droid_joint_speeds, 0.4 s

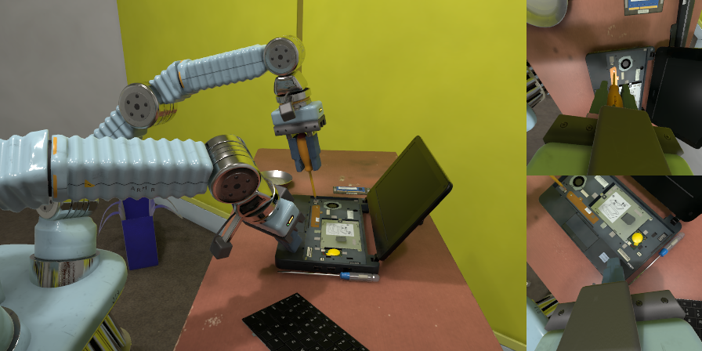R joints 9 32 33 82 -16 47 -33, 637 -53 40, 36 50 -79, 81 -58 1, 0. L joints -25 45 -20 37 -6 90 82, 658 137 115, 23 -3 -97, 93 -29 23, 25. Torso joints 246. Camera 666 -682 415, -11 92 -37, 99 12 -1

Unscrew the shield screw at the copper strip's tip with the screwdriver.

[0.00, 0.00, 0.00, 0.00, 0.00, 0.00, 0.00, 1.00, 0.10, -0.02, 0.32, 0.00, -0.25, 0.01, -2.15, 1.00, 0.000]
